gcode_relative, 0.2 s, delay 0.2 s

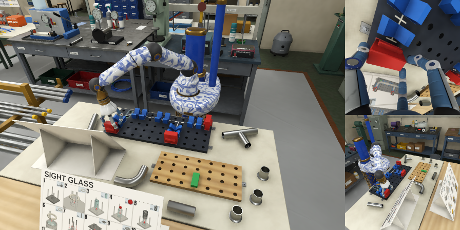R 503 -318 72, -2 22 -97, 1 97 22, 68, tips 0 -83 145, 19 10 147, -18 11 147. Base. Camera 1297 224 818, -77 -21 -60, -25 97 -1

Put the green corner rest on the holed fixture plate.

G91 G1 X8.1 Y22.4 Z23.2 A0.0 B-0.8 C3.4 S68.4
M100 (thumb) 0.0 2.3 -0.1
